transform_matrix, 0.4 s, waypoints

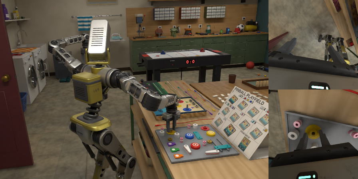R 217 -447 34, 0 0 -100, 97 -26 0, 39. L 294 448 359, 0 0 -100, 0 -100 0, 110. Base. Camera -912 -1145 748, 71 63 -32, 65 -76 -3
right matrix: 0.261 0.965 -0.003 0.217 0.965 -0.261 -0.002 -0.447 -0.003 -0.002 -1.000 0.034; gripper: 0.039
left matrix: 1.000 0.000 0.000 0.294 0.000 -1.000 0.000 0.448 0.000 0.000 -1.000 0.359; gripper: 0.110
base: 0.000 0.000 0.000

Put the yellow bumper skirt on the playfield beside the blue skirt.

right matrix: 0.262 0.965 -0.001 0.217 0.965 -0.262 -0.002 -0.447 -0.002 -0.001 -1.000 0.028
left matrix: 1.000 0.000 0.000 0.294 0.000 -1.000 0.001 0.448 0.000 -0.001 -1.000 0.359
